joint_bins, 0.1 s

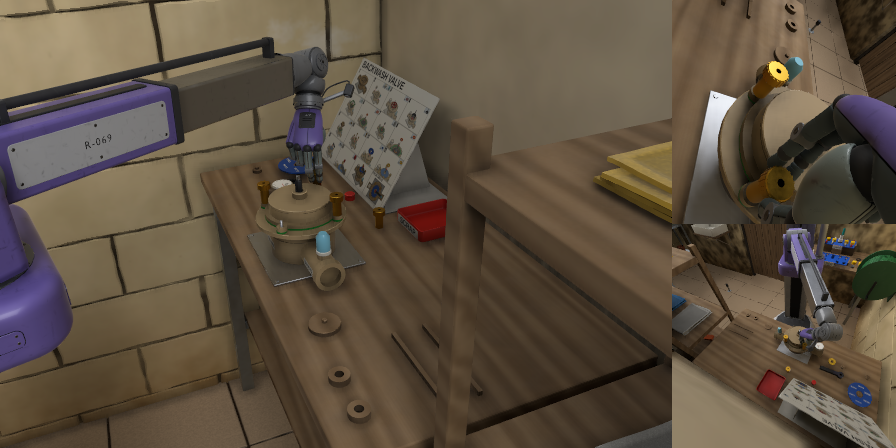R joints -22 87 286 -16 -115 148, 714 200 149, 5 7 -100, -63 -77 -9, 22, tips 14 28 122, 24 65 123, 6 64 123, -7 29 65, -17 31 57. Torso joints 702. Base. Camera 89 -831 694, 48 73 -49, 83 -56 -4

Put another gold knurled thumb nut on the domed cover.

125 128 118 113 141 93 63 128 127 128 128 129 128 128 129 128 128 128 128 128 128 128 128 128 128 128
